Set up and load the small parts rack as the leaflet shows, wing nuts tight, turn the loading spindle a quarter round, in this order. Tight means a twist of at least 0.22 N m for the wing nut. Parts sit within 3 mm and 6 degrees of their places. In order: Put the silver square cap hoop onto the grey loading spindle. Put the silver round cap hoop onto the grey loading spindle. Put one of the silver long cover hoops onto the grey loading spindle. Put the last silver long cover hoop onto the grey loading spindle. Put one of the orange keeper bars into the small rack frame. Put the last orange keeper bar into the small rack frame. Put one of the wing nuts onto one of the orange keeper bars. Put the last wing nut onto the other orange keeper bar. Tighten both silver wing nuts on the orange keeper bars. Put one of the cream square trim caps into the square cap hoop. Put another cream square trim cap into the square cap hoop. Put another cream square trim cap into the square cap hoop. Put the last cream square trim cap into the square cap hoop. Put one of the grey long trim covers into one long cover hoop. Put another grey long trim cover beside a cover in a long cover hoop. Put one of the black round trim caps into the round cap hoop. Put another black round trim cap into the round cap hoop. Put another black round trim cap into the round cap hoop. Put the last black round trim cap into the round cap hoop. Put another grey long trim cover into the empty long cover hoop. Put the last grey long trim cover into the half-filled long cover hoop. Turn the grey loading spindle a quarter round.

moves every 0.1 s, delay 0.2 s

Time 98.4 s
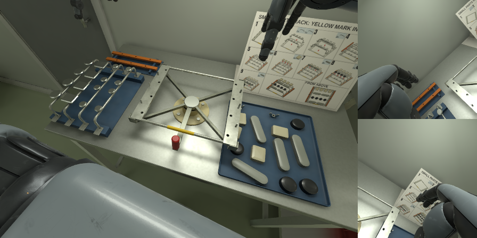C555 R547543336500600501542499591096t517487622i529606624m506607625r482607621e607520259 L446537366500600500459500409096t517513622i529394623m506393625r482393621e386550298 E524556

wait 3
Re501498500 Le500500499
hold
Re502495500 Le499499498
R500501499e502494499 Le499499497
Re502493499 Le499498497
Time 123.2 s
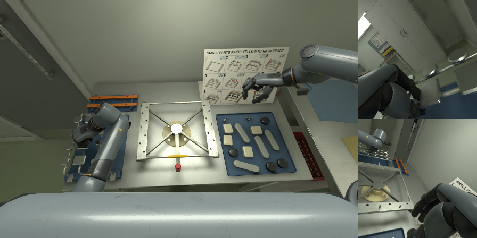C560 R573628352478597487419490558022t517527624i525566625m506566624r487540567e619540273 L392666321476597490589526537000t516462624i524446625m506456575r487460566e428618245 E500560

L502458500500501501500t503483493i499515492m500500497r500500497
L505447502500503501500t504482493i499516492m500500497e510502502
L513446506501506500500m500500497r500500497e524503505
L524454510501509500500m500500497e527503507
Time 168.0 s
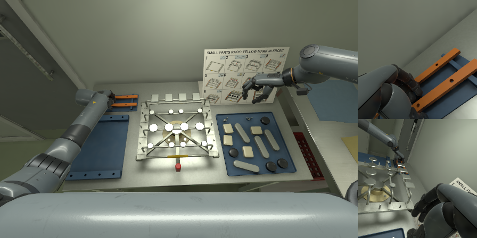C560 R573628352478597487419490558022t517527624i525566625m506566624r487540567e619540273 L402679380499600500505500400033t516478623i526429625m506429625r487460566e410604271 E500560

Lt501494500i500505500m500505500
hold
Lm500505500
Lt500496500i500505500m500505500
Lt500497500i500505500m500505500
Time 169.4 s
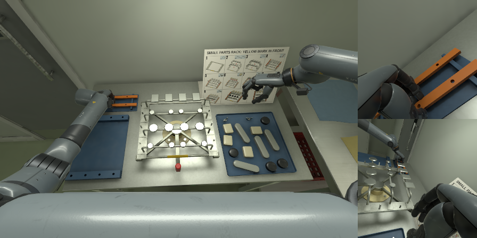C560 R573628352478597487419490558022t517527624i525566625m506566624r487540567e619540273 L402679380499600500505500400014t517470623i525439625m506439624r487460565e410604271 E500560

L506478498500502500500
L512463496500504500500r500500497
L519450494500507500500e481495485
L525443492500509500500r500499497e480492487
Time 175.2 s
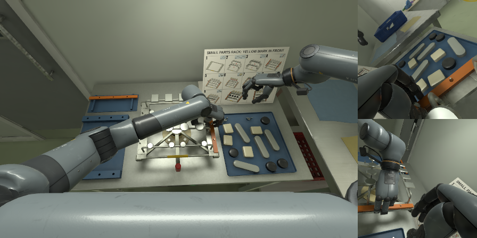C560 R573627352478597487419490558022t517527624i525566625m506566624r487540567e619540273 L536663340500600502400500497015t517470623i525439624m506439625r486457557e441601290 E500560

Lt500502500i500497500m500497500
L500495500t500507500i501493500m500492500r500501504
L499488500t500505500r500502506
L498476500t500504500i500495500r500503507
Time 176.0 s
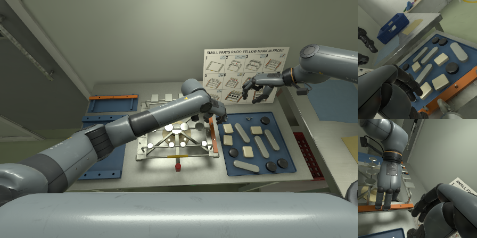C560 R573627352478597487419490558022t517527624i525566625m506566624r487540567e619540273 L535653341500600503400500497031t517477623i526430624m506429625r487460564e438599291 E500560

L447485521499482500500
L441495523499480500500
L440499524500480500500
L440501525500480500500
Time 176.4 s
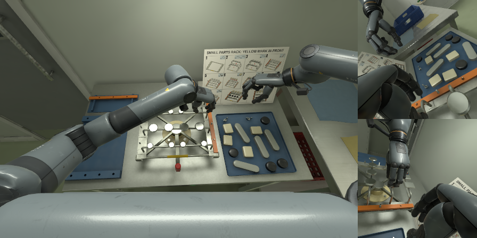C560 R573627352478597487419490558022t517527624i525566625m506566624r487540567e619540273 L519641347500600502403500477032t517477623i526429624m506429625r487460566e425599289 E500560

L440501525499479500500
L440501525499479501500
L440501524500480501500
L439501525500479500500
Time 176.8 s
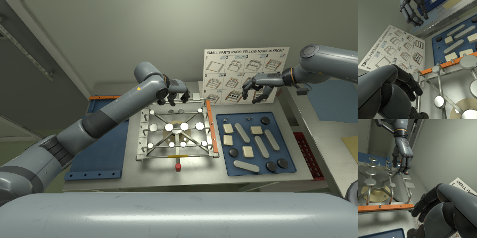C560 R573627352478597487419490558022t517527624i525566625m506566624r487540567e619540273 L493640358500600501414501449032t517477623i526429624m506429625r487460566e411599281 E500560

L441502524500479500500
L441506524500480500500
L443512523500481500500
L444521523500481501500
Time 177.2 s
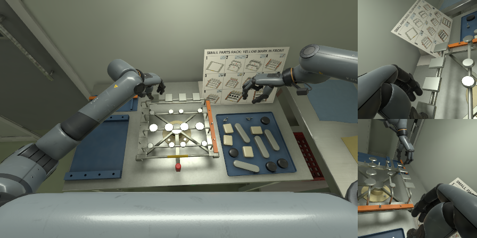C560 R573627352478597487419490558022t517527624i525566625m506566624r487540567e619540273 L467641368500600501434500425032t517477623i526429624m506429625r487460566e403598275 E500560

L446527522500481501500
L448530521500482500500
L448531522501482500500
L447531522501481501500
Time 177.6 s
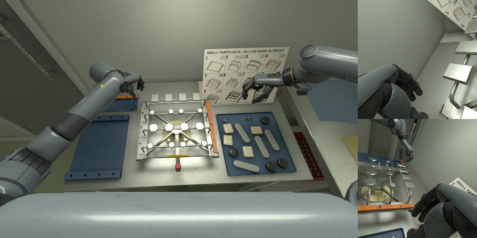C560 R573627352478597487419490558022t517527624i525566625m506566624r487540567e619540273 L443648378499600500458500409032t517477623i526429624m506429625r487460566e401598273 E500560

L448532521500481500500
L449531521500482500500
L453528521501484501500
L465521516501488501500
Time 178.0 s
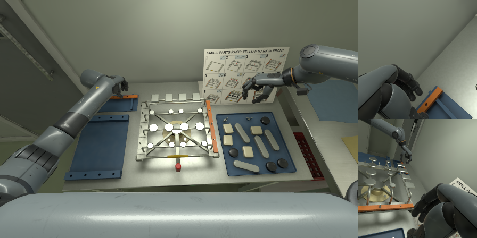C560 R573627352478597487419490558022t517527624i525566625m506566624r487540567e619540273 L420662387500600500484500401032t517477624i526429624m506429625r487460567e405599276 E500560

L477514510501491501500
L490507505
hold
L501500500
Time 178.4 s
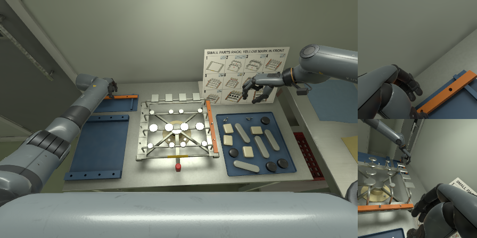C560 R573627352478597487419490558022t517527624i525566625m506566624r487540567e619540272 L403671394500600500504500400032t517477624i526429624m506429625r487460567e411596284 E500560

hold
hold
hold
hold
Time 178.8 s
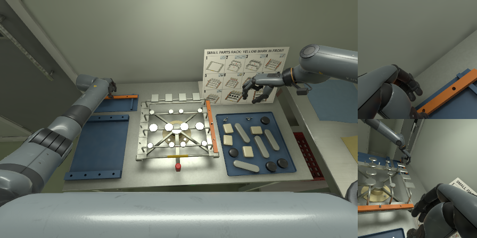C560 R573627352478597487419490558022t517527624i525566625m506566624r487540567e619540273 L403672394499600501504501400032t517477624i526429624m506429625r487460567e412596285 E500560

hold
L500500500
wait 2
L501505501
L501511500
L500513500
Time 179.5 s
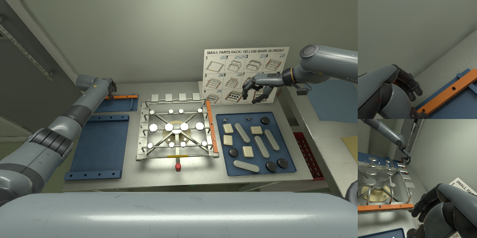C560 R573627352478597487419490558022t517527624i525566625m506566624r487540567e619540273 L403672394499600501504501400032t517477624i526429624m506429625r487460567e412596285 E500560

L499511500
L500509500
L500507500
L500504499
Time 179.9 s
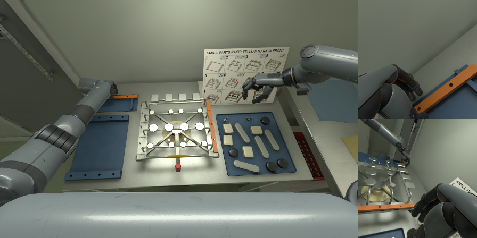C560 R573627352478597487419490558022t517527624i525566625m506566624r487540567e619540273 L403677394499600501504501400032t517477624i526429624m506429625r487460567e415596288 E500560

hold
L500500500
hold
hold
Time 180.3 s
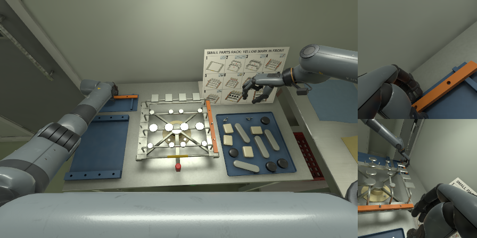C560 R573627352478597487419490558022t517527624i525566625m506566624r487540567e619540273 L403679394499600501504501400032t517477624i526429624m506429625r487460567e416595289 E500560

Lt500497500i500502500m500503500
Lt500495500i500504500m500505500
Li500504500m500505500
Lt500496500i500504500m500505500
Lt500496500i500504500m500505500
Li500504500m500505500
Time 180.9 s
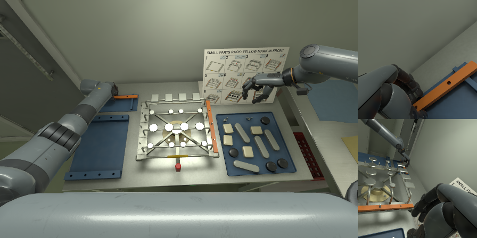C560 R573627352478597487419490558022t517527624i525566625m506566624r487540567e619540273 L403679394499600501504501400024t517473623i525432624m506433625r487460567e417595289 E500560

Lt500496500i500504500m500505500
Lt500501500i500504500m500501500
Lt500501500i500504500
Li500505500
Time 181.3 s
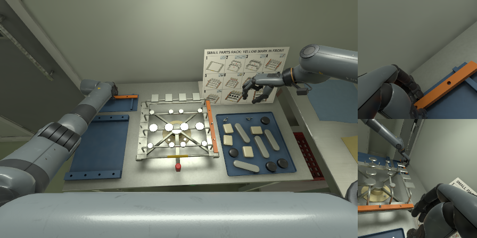C560 R573627352478597487419490558022t517527624i525566625m506566624r487540567e619540273 L403678394499600501504501400017t517470624i525436625m506438625r487460567e417595289 E500560

Lt500497499i500501500m500502499
Lt501491498i500502499m500505498r500500499
Lt501486496i500504498m500506497r500500497
Lt502485496i500505498m500506497
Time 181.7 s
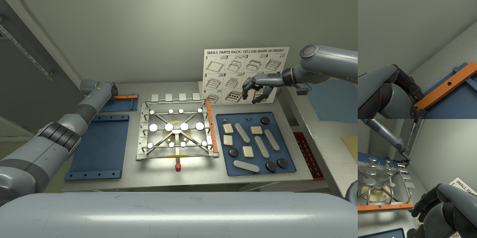C560 R573627352478597487419490558022t517527624i525566625m506566624r487540567e619540273 L403678394499600501504501400016t516471624i525439625m506439625r487460566e417595289 E500560

L500499500r500500497
L501495499t501487497m500506498r500500497
L502488497500502500500t501488497i500506498r500500497
L506477491500507500500m500507498r500500497
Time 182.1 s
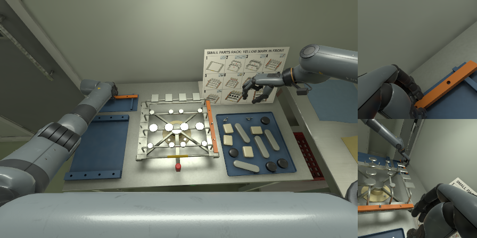C560 R573627352478597487419490558022t517527624i525566625m506566624r487540567e619540272 L403678394499600501504501400013t517469623i525439624m506439624r487460563e417595289 E500560

L512466483500513500500
L520460474500519500500m500507497r500499497
L526458467500524499500
L530459463499528499500e463486471
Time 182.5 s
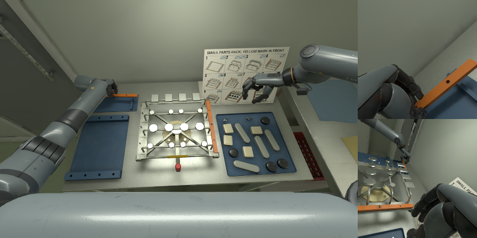C560 R573627352478597487419490558022t517527624i525566625m506566624r487540567e619540272 L407668389499600501491501400013t517469623i525439624m506439625r487460560e408597280 E500560

L532462461499529500500r500499498
L533466461499530499500
L533468460499531499500
L534473459499532499500
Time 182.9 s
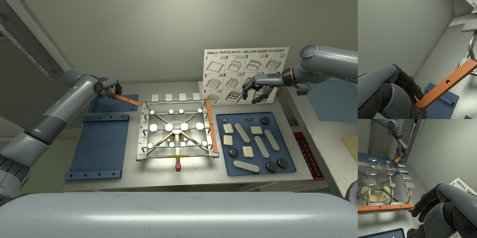C560 R573628352478597487419490558022t517527624i525566625m506566624r487540567e619540273 L420651374499600501453501412013t517469623i525439624m506440625r487458557e393593267 E500560

L535479458499532500500
L536484457499533500500
L536487457498534499500
L535490458498533499500
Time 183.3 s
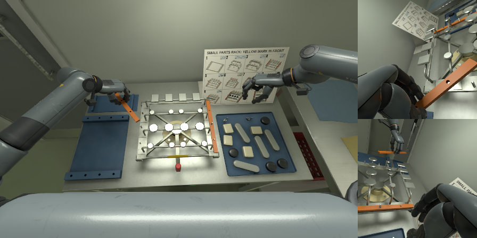C560 R573628352478597487419490558022t517527624i525566625m506566624r487540567e619540273 L434641356499600502418500442013t517469623i525439624m506440625r487458556e385587261 E500560

L533494461499530500500
L525507470499524500500
L517519480499516499500
L509532490499508499500
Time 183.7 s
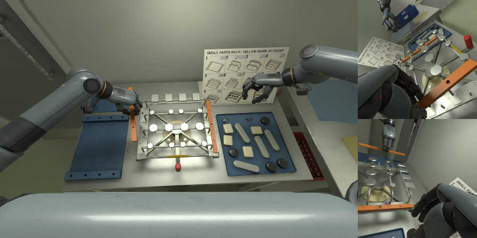C560 R573628352478597487419490558022t517527624i525566625m506566624r487540567e619540273 L449638339499600501401499485013t517469623i525439624m506440625r487458556e383584260 E500560

L503537497
L501531500
L500520500
L500510499
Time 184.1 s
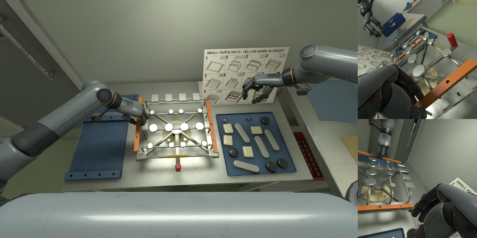C560 R573628352478597487419490558022t517527624i525566625m506566624r487540567e619540273 L452651335499600500400499495013t517469623i525439624m506440625r487458556e386588261 E500560

L500502499
hold
hold
hold
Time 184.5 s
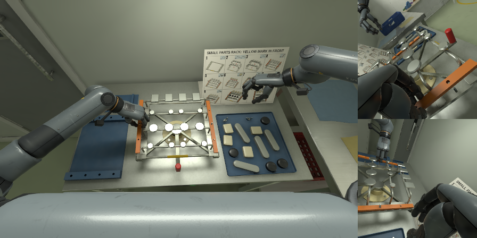C560 R573628352478597487419490558022t517527624i525566625m506566624r487540567e619540273 L452655335499600500400499495013t517469623i525439624m506440625r487458556e387590261 E500560

hold
hold
L499499499
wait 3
L501500499502502500500
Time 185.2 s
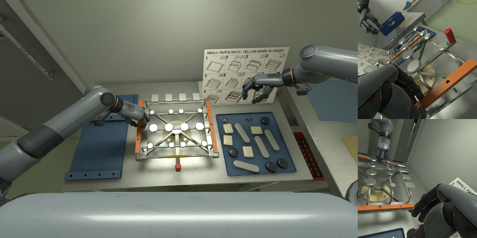C560 R573628352478597487419490558022t517527624i525566625m506566624r487540567e619540273 L452655335499600500400499495013t517469623i525439624m506440625r487458556e387590260 E500560

L502501499504503500500
L501501499503502500500
hold
hold
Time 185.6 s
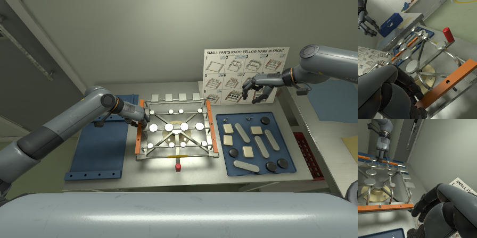C560 R573628352478597487419490558022t517527624i525566625m506566624r487540567e619540273 L452655335499600503400499498013t517469623i525439624m506440625r487458556e387590260 E500560

L500500499
L500501499
hold
L500502500
L500504500
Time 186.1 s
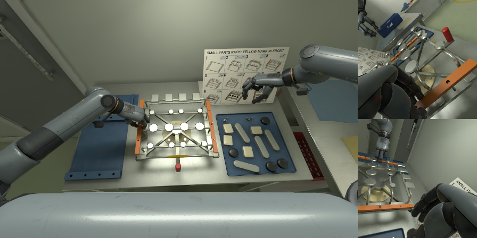C560 R573628352478597487419490558022t517527624i525566625m506566624r487540567e619540273 L452656335499600504400500498013t517469623i525439624m506440625r487458556e387590259 E500560

L500506500
hold
hold
hold
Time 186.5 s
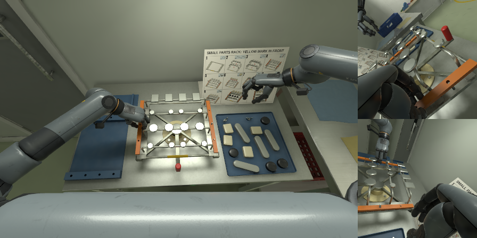C560 R573628352478597487419490558022t517527624i525566625m506566624r487540567e619540273 L452658335499600504400500498013t517469623i525439624m506440625r487458556e387591259 E500560

L501502499
L501504500
L500506500
L500506500
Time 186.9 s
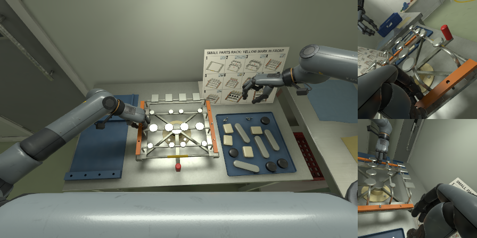C560 R573628352478597487419490558022t517527624i525566625m506566624r487540567e619540273 L452659335499600503400500498013t517469623i525439624m506440625r487458556e388591259 E500560

L500507500
L500507500
L500504500
hold
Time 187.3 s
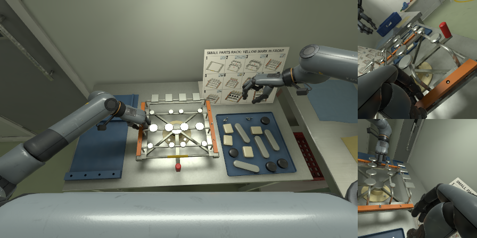C560 R573628352478597487419490558022t517527624i525566625m506566624r487540567e619540273 L452662335500600503400500498013t517469623i525439624m506440625r487458556e388592260 E500560

L500500500
hold
R500501500 Lt501491498i500504499m500505498r500499500
R498509501501501499500 Lt500497499i500501499m500502499r500499500
R495520502502502497500 L500499500t500501500i500499500m500499500r500501500
R491536503503504495500 Lt500501500i500499500r500501500
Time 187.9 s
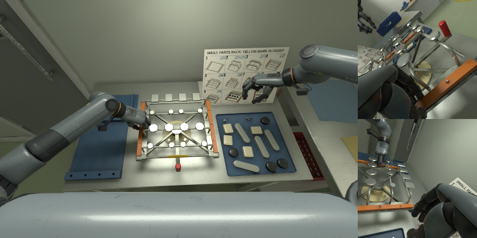C560 R573628352478597487419490558022t517527624i525566625m506566624r487540567e619540273 L452662335499600504400500498013t517469623i525439624m506440625r486458556e389593260 E500560

R487549504504505493500e492514517 L500499500t500501500i500498500m500498500
R485557504504506492500 Lt500502500i500497500m500497500
R485558506505507491500 L499499500t500505500i501494500m500493500r500500502
R485558505505507491500 L499496500t500511500i501489501m500488500r500501505
